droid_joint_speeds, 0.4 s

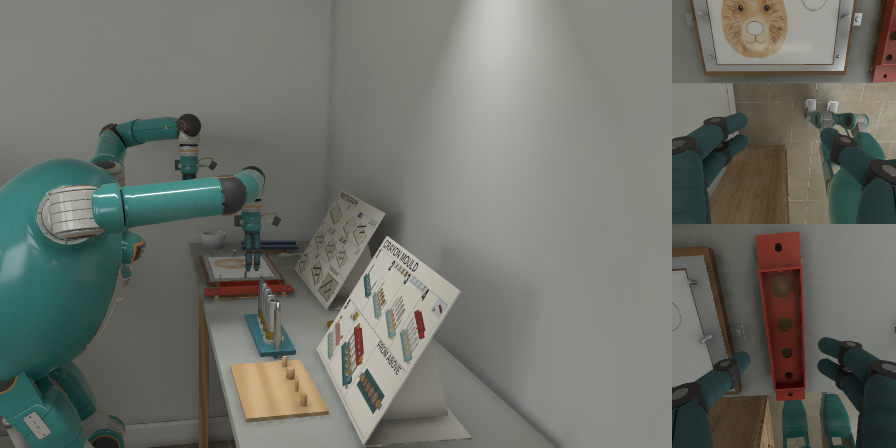R joints 119 15 -76 70 -84 90 -13, 470 137 917, 0 0 -100, 5 -100 0, 65, tips 0 -41 146, 12 40 146, -12 41 147. L joints 113 119 -66 133 -60 98 -47, 303 360 1045, 0 0 -100, 0 -100 0, 70, tips 0 44 146, 12 -43 147, -12 -43 147. Torso joints 416. Camera 304 -1698 1392, 21 96 -19, 98 -21 4

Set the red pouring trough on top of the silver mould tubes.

[-0.03, -0.02, -0.03, -0.01, -0.02, -0.03, -0.02, 0.48, 0.000, 0.000, 0.000, 0.000, 0.000, 0.000, 0.000, 0.000, 0.000, 0.00, 0.00, 0.00, 0.00, 0.00, 0.00, 0.00, 0.45, 0.000, 0.000, 0.000, 0.000, 0.000, 0.000, 0.000, 0.000, 0.000, 0.000]
